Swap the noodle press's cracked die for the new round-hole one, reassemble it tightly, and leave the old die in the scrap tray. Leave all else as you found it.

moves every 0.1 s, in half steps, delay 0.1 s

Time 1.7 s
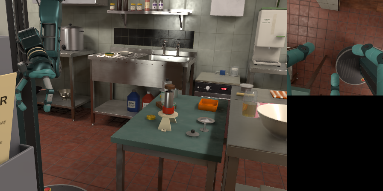C515 R412562452500596473425518564064t500453652i532519650m468519650e397546534

R410454473492508503500
R412452475492508503500
R416452475492508501500i502501500m498501500
R420454476494508500500
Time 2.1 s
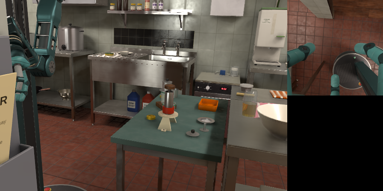C515 R395553447498595468428521567083t500449653i543525653m457525653e392544529

R432460479496508502500
R449468484496506502500
R471480490498504500500
R490492497
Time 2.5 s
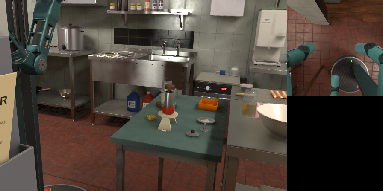C515 R381545443496594465432523569084t500449653i544525653m456525653e385540522

hold
hold
hold
hold
B501500502
